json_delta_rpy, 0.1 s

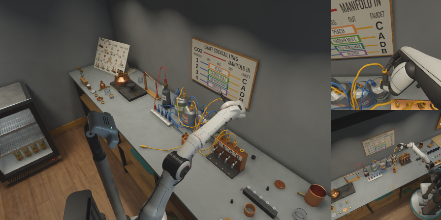R 682 557 1127, -15 65 -74, 98 22 -1, 3, tips 24 49 154, 25 83 157, 9 64 88, -14 61 79, -31 59 72. Base. Camera 131 -494 2029, 12 78 -61, 98 -19 -6

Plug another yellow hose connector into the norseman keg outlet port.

{"arm": {"position": {"x": 6.2, "y": 1.0, "z": -14.6}, "rotation": {"roll": 0.1, "pitch": -0.1, "yaw": 1.1}, "grip": 0.00}}
